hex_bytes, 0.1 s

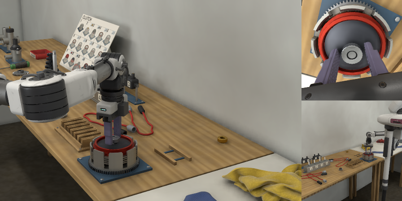R -104 555 1264, 0 100 0, 39 0 92, 43. Base. Camera 648, 0 33 94, 100 -1 0

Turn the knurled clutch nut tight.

7FF7FF8007F080A5289AE800800800
